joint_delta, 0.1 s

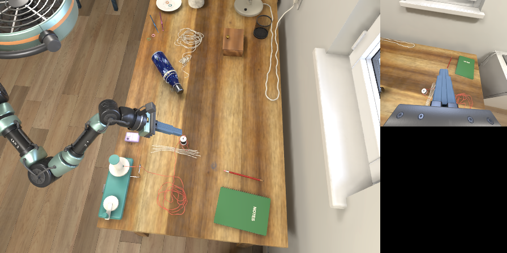R joints 5 61 -61 107 38 -78 -151, 489 413 1082, 48 63 -61, 79 -61 0, 0. Torso joints 589. Camera 839 192 1954, -35 27 -90, 63 78 -1

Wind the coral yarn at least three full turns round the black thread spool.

R543463472623473431552501
